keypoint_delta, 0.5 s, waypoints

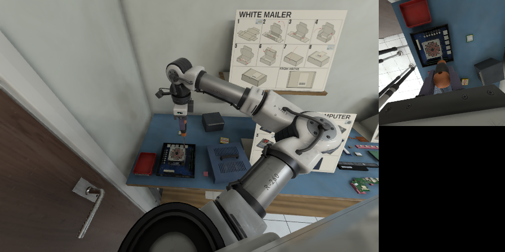R -29 378 391, 0 100 0, 6 0 100, 31. Base. Head -16 45. Camera 622, 0 71 71, 100 0 0

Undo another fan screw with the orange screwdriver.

R499502498541500532460500465 B500501501 E500500
